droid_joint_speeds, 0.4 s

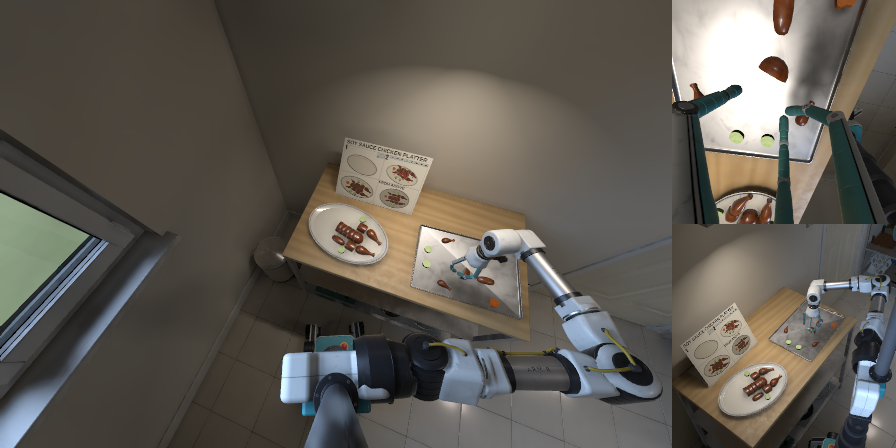R joints 54 101 -65 104 -86 77 44, 344 -534 82, 0 0 -100, -76 65 0, 50, tips 0 -76 199, 8 4 200, -7 4 200. Torso joints 379. Base. Camera 60 -14 1037, 49 -1 -87, -4 -100 -1

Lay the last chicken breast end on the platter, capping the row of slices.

[-0.06, 0.06, -0.13, -0.12, 0.06, -0.18, -0.20, 0.72, 0.000, 0.000, 0.000, 0.000, 0.000, 0.000, 0.000, 0.000, 0.000, 0.000, 0.000, 0.000, 0.000]
